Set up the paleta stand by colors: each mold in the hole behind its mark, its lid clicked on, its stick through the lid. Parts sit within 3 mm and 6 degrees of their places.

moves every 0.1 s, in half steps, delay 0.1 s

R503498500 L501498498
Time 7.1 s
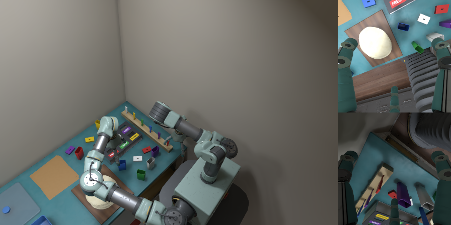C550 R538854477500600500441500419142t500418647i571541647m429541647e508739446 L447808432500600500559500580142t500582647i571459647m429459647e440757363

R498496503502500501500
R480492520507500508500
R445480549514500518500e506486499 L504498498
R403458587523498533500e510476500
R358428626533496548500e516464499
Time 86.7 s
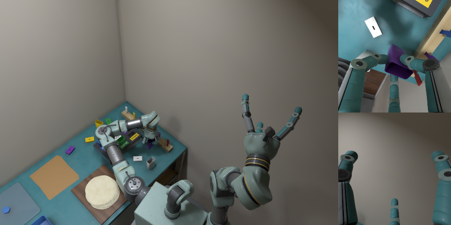C550 R582640369532482593587544479142t500418647i571541647m429541647e564712346 L490846481492600502476496597027t500521646i518489645m480488647e431799453

L401470586504494518500
L400480587505494519500
L397486588505494519500t500490495i491505496m513510493
L397492588507494518500t500488495i489506495m514511492
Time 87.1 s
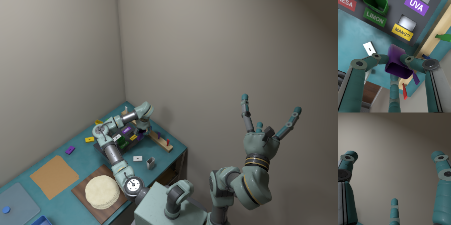C550 R582640369532482593587544479142t500418647i571541647m429541647e564712346 L476843493484599503474493596027t500521646i518489645m480488647e429796451

L400496584507496518500m515511492
L405500581507496518500m514511492e506486502
L414504573506496515500e509486505
L427506562505496514500e514492508
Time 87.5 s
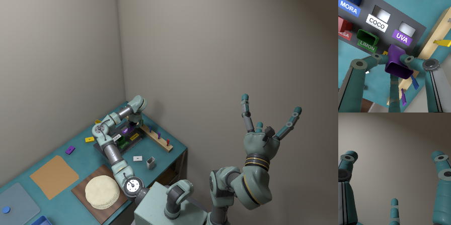C550 R582640369532482593587544479142t500418647i571541647m429541647e564712346 L458843508474596505472488595027t500520646i517489645m480488646e429793451

L442508549504496511500
L460510532
L475510519504498505500
hold
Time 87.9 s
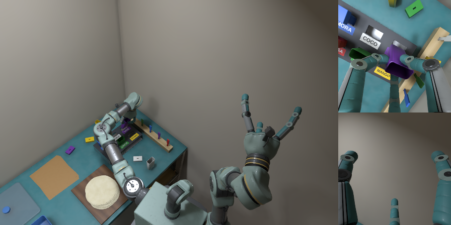C550 R582640369532482593587544479142t500418647i571541647m429541647e564712345 L451845515470595506471485595027t500520646i517489645m480488646e430793452

hold
hold
hold
L498506496504502498500
L497514498506504495500
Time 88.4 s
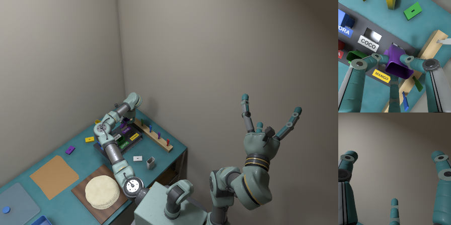C550 R582640369532482593587544479142t500418647i571541647m429541647e564712345 L450845515469595507471484594027t500520646i517489645m480488646e430794452

L495520496
L498520496504502495500
L500514497
L502508497
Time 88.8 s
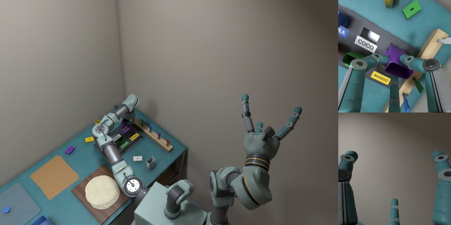C550 R582640369532482593587544479142t500418647i571541647m429541647e564712345 L449848516471595510472482594027t500520646i517489645m480488646e428795451

L507502498m514512492
L510500497
L507498498500500497500
L501498498499500494500
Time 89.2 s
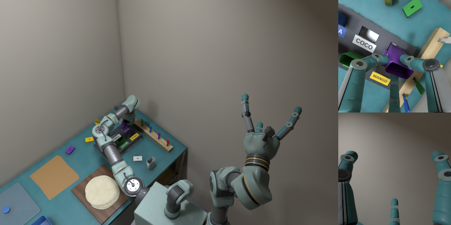C550 R582640369532482593587544479142t500418647i571541647m429541647e564712345 L450850516472596510472482594027t500521646i517489645m480488646e428796451

L488502499497500485500
R499498494 L479508501495500474500i490506496
L469516504494500465500
L466524504492500461500
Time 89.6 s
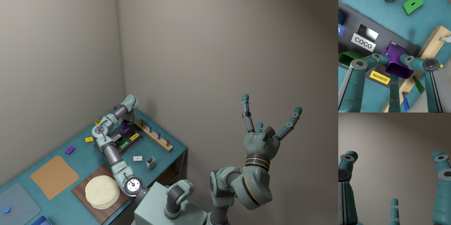C550 R582640369532482593587544479142t500418647i571541647m429541647e564712345 L449851516478597508471485595027t500521646i517490645m480488646e427797450

L468534503492500464500
L473540502493500470500
L482542501496500479500
L490542500t499487494i491506496m514512492
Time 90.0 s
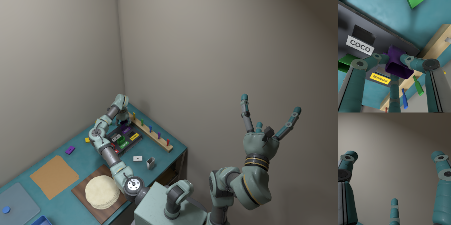C550 R581640369532482593587544479142t500418647i571541647m429541647e564712345 L444856517497600504469496595027t500521646i517490645m480488646e424799448

L497534498500500493500
L500524497
L500512497501500498500
hold
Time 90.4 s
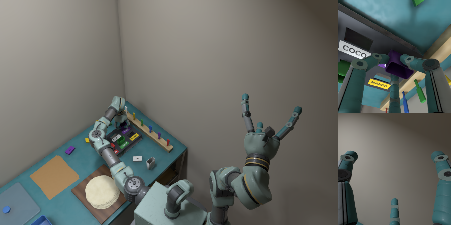C550 R582640369532482593587544479142t500418647i571541647m429541647e564712345 L443863517503600503469498595027t500521646i517490646m480488646e423802447

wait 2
Lt499491496i493504497m510509494
Lt500497499i498501499m504503498
Lt500501500i501500500m499500500
Lt500502500i502499500m498499500
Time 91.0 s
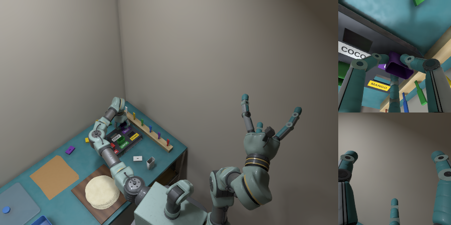C550 R582640369532482593587544479142t500418647i571541647m429541647e564712345 L443863517503600503469498595028t500521647i518489646m479488646e423802447

Lt500503500i503499500m497499500
Lt500504500i504498500m497498500
Li503498500
Lt500503500m499500500
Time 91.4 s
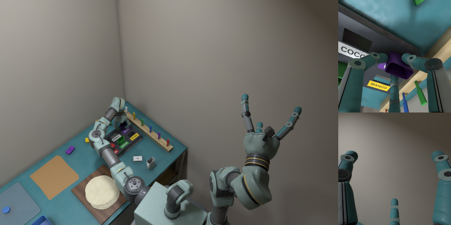C550 R582640369532482593587544479142t500418647i571541647m429541647e564712345 L443863517503600503469498595036t500525647i521488646m476486646e423802447

L501494496i502499501
L501482496
L502468494
L507450490500504500500
L515440481500510500500t500504500i504498500m497498500
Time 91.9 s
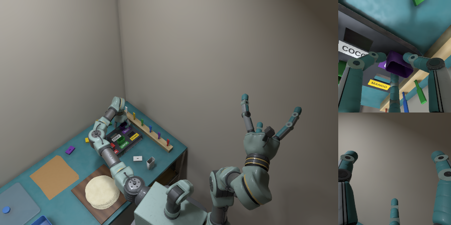C550 R582640369532482593587544479142t500418647i571541647m429541647e564712345 L443862517503600503469498595039t500527647i523487647m476486646e423802447

L534442458500520503500t500505500i505497500m496498500
L554454433500530503500m497498500
L574468410500540503500i502499500
L584478398499546502500
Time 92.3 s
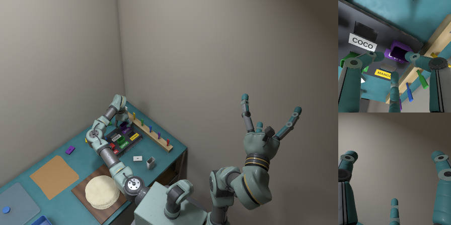C550 R582640369532482593587544479142t500418647i571541647m429541647e564712345 L449853511502600503479498598048t500532647i528484647m472484646e419799444

L590484393499548502500
L591488391499550502500
L593492389499550502500
L593494389499550502500
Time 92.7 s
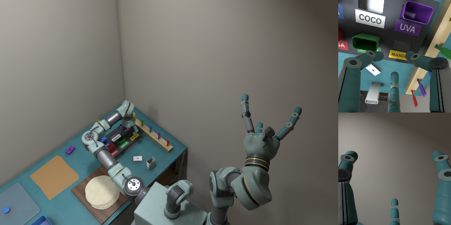C550 R582640369532482593587544479142t500418647i571541647m429541647e564712345 L461851497502600503502497600049t500532647i528484647m472484646e416799441

L591496388499550502500
L593496389499550502500
L591498388498550503500
L593500389496550502500e534496528
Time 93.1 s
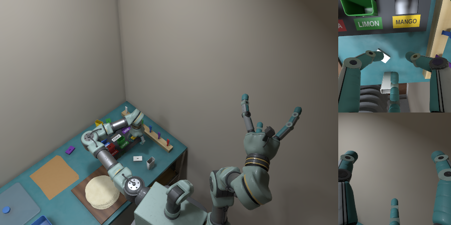C550 R582640369532482593587544479142t500418647i571541647m429541647e564712346 L475851480501600502529498596049t500532647i528484647m472484646e416799441

L589502394497548500500e543494533
L581502401497546500500
L570504412499538502500
L559506427499532502500
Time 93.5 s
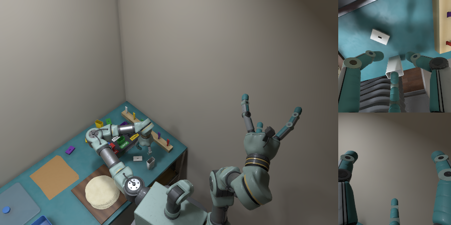C550 R582640369532482593587544479142t500418647i571541647m429541647e564712346 L489851464500600501553499585049t500532647i528484647m472484646e422798446

L544510446498524499500
L531512463498518499500
L517508478
hold
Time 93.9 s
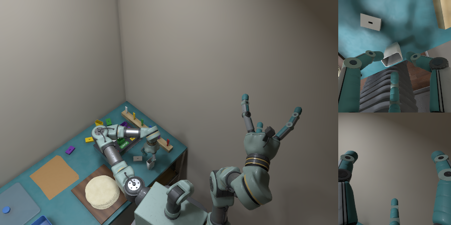C550 R582640369532482593587544479142t500418647i571541647m429541647e564712346 L498853454500600500566500575049t500532647i528484647m472484646e428799451

hold
L501498496
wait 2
L500508497
L500520497
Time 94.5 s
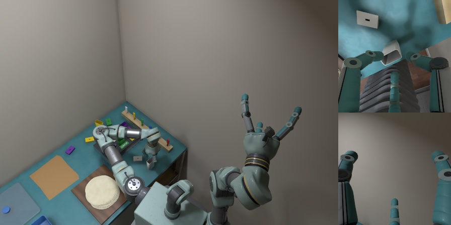C550 R582640369532482593587544479142t500418647i571541647m429541647e564712346 L498854453500600500567500574049t500532647i528484647m472484646e429799451

L500536497
L500544497
L500544497
L500538497t500496500i496502500m503502500
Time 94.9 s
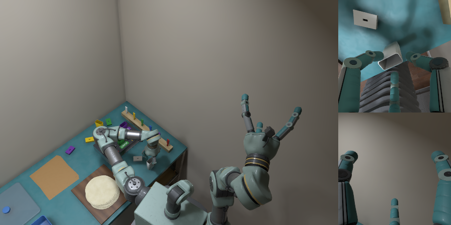C550 R582640369532482593587544479142t500418647i571541647m429541647e564712346 L498859453500600500567500575049t500532647i528484647m472484646e428801451

L501528496t500495500m504502500
L502518497t500495500i496502500m504502500
Lt500495500i496503500m504502500
Lt500495500i496503500m504502500
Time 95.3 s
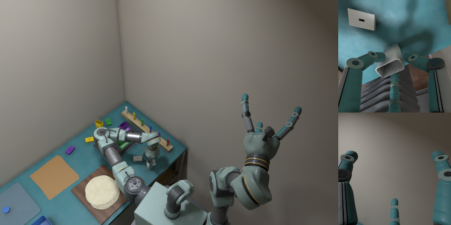C550 R582640369532482593587544479142t500418647i571541647m429541647e564712346 L498864453500600500567500575040t500527647i524486647m476486646e428804451

Lt500495500i496503500m504502500
L500498497t500495500i495502500m504502500
Lt500495500i495502500m504503500
Lt500498499i497501499m503502499
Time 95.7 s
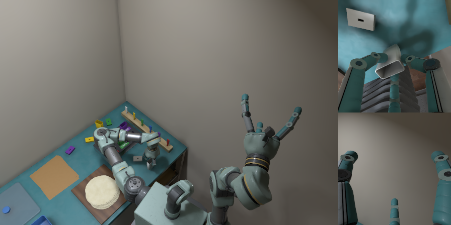C550 R582640369532482593587544479142t500418647i571541647m429541647e564712346 L498865453500600500567500575030t500521647i520489647m479488647e428804451

Lt500494497i491505496m508505496
Lt500490495i486508492m514508493
L501490498t500489495i485509492m515508492
L501478498m515507493
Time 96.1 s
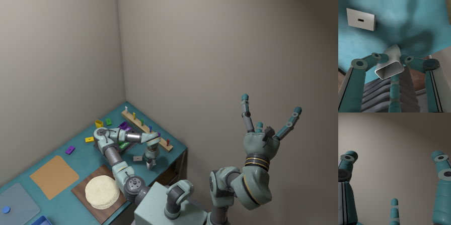C550 R582640369532482593587544479142t500418647i571541647m429541647e564712346 L498865453500600500567500575026t500520646i519490646m480490646e428804451

L500458500
L497436500500500503500
L491416505501500506500i485507493
L480400513502500507500
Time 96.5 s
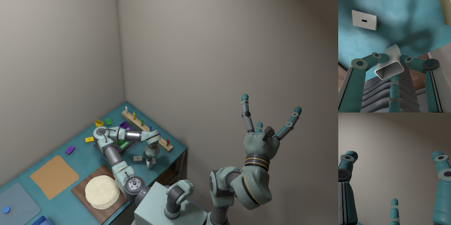C550 R582640369532482593587544479142t500418647i571541647m429541647e564712346 L498857454499600500567500574026t500520646i519490646m481489646e428801451

L465392526501500508500
L448392541503500510500
L430402555501500511500
L416418567503500512500
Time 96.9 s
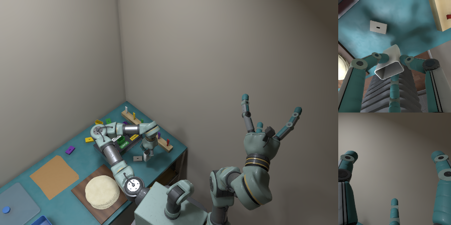C550 R582640369532482593587544479142t500418647i571541647m429541647e564712346 L491841460495600501567502574026t500519646i519490646m481489646e426793449

L406436574502500514500
L401452580503500515500
L397466582503500515500
L394476585505500516500
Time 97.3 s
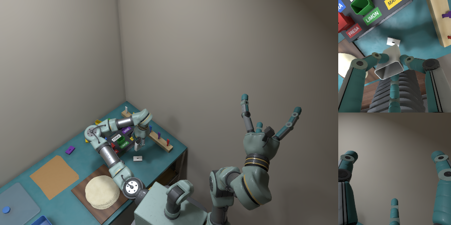C550 R581640369532482593587544479142t500418647i571541647m429541647e564712346 L475832472488599502566506575026t500519646i519490646m481489646e420790444

L393486587505500516500
L391492586505500516500
L391502586505500516500e488488486
L391510586505500516500e492494491
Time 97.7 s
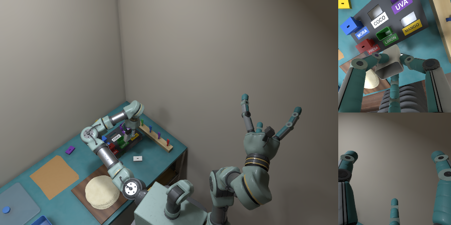C550 R582640369532482593587544479142t500418647i571541647m429541647e564712346 L460831484481598504565510575026t500519646i519490646m481489646e417789441

L397524582503500515500
L406538574505500514500
L424552560503500512500i484506493m515506493
L444562543504502511500
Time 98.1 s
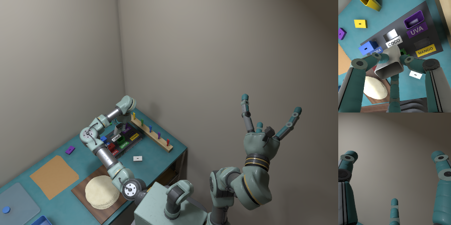C550 R582640369532482593587544479142t500418647i571541647m429541647e565712345 L444835497473596505564514575026t500519646i519490646m481489646e416789440

L465558526
L483548512
L492532504
L498516499502500501500
